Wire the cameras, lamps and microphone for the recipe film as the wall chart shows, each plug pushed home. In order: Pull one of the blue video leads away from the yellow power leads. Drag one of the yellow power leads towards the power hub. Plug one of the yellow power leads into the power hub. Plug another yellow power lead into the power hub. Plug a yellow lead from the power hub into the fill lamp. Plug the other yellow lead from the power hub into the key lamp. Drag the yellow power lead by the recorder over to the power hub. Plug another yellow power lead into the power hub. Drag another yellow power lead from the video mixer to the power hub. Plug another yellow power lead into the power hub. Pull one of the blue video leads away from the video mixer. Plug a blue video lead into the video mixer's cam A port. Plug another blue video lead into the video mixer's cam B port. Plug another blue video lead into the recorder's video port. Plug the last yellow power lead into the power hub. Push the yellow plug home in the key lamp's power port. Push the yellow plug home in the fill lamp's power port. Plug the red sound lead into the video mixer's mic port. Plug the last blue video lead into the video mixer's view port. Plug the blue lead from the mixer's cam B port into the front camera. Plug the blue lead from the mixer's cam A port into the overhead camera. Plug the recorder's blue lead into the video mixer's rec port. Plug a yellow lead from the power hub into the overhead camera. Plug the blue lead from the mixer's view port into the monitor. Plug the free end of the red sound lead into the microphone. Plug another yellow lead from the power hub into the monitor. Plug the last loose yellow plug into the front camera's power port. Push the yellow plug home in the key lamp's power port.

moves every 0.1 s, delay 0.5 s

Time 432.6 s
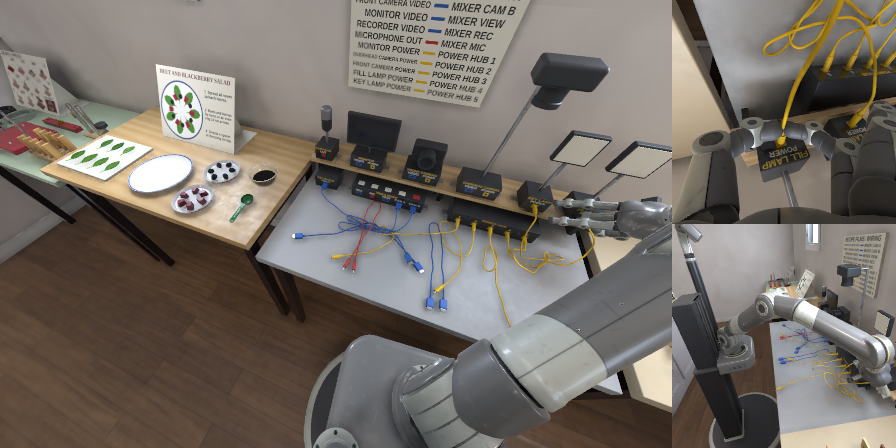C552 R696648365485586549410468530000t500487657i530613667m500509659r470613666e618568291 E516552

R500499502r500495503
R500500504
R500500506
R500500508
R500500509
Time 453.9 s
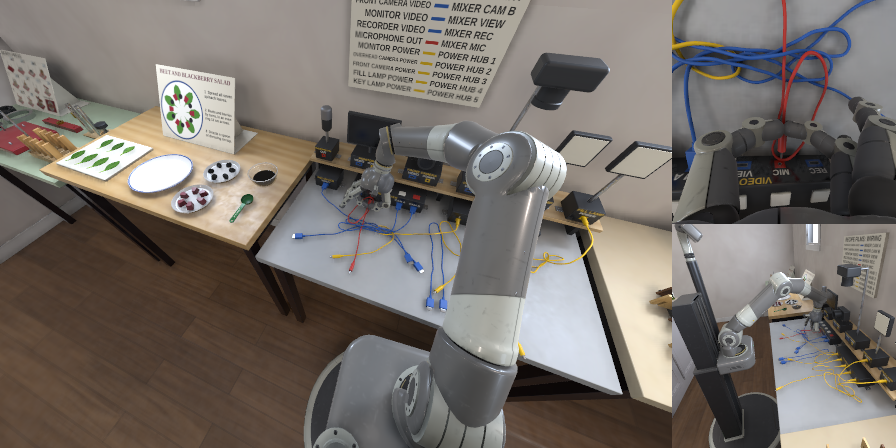C552 R532671407483598492406486532000t500488658i530592677m500509661r470593677e570563327 E516552

R502500502i500501499r500501499
R503500503500499500500
R503500504
R503500505
R502501505
R501504504
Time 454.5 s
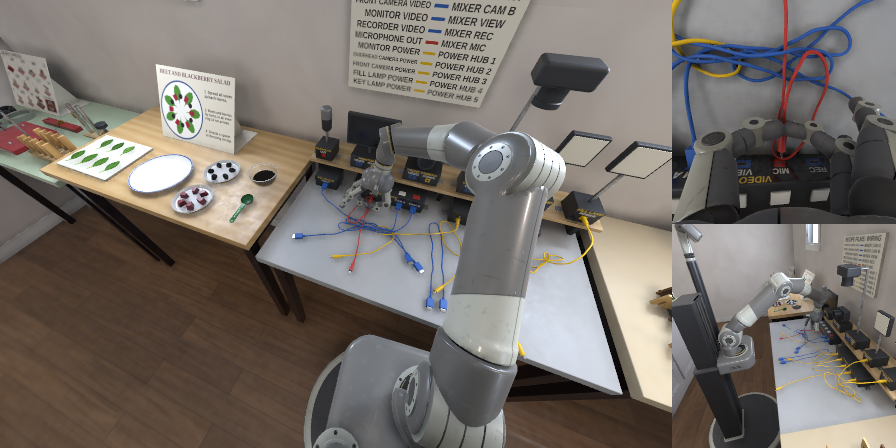C552 R532671407483598492406486532000t500488658i530593677m500509661r470594677e570563327 E516552

R500505504
R501504503
R501502503500499500500
R501501503
R501500504500498500500t500512493m500481488
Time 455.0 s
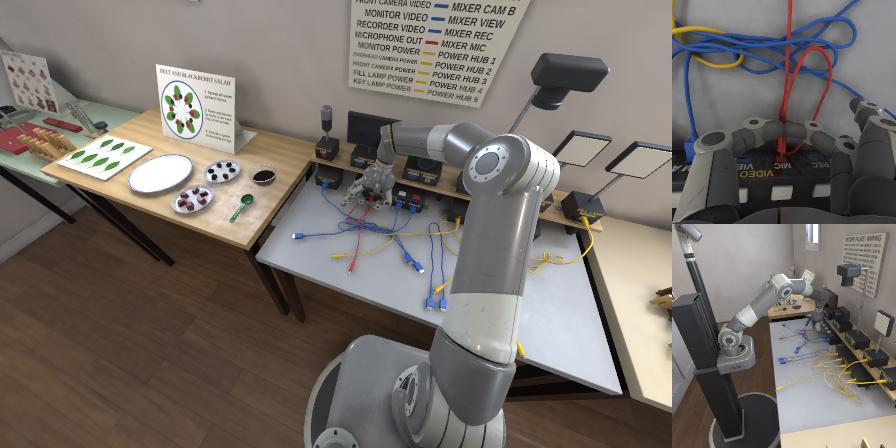C552 R534672410483598491406486531000t500488658i530594676m500509661r470595676e570565328 E516552

R501498504500497500500t500514491m500478485
R501497504501497500500t500516489m500475482
R500497505501496500500t500518488m500472479
R500497505500496500500t500520486m500470476
R500497505500497500500t500522484m500467473
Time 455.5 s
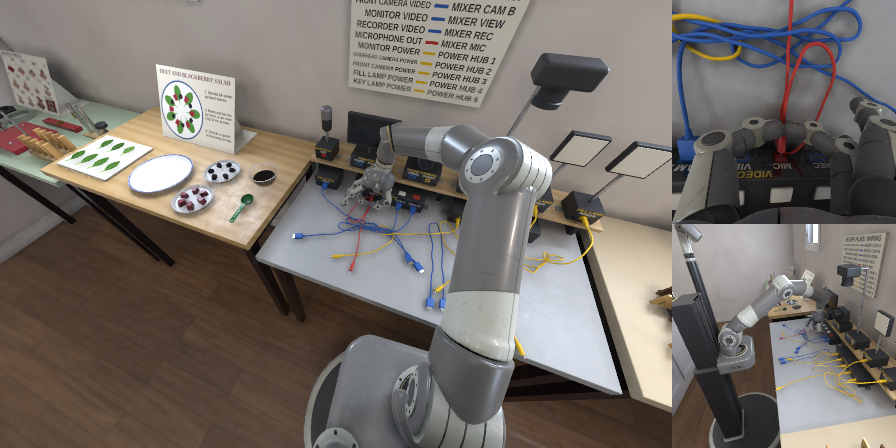C552 R534673412483598491405486530000t500488658i530594676m500509661r470595676e570567330 E516552

R501498505
R501498506
R502498507m500467472
R502499507
R503499508
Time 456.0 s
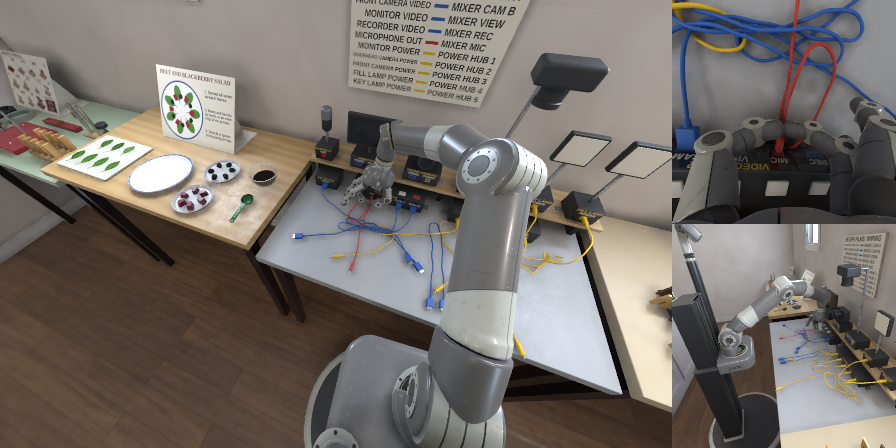C552 R534672413483598490404486524000t500488659i530594676m500509661r470595676e570568331 E516552

R503498509
R502498507
R503498507
R503498509
R503498510
